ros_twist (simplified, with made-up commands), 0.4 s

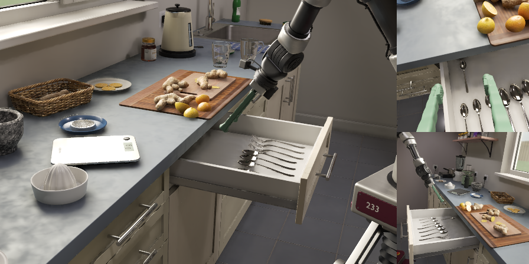R 156 -534 191, 24 -49 -84, -89 -45 1, 76. Camera 1169 446 702, -63 -69 -36, -75 66 4

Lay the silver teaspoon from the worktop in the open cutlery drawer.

twist: {linear: {x: -0.001, y: 0.001, z: 0.003}, angular: {x: 0.00, y: 0.00, z: 0.00}}
gripper: {position: 0.076}
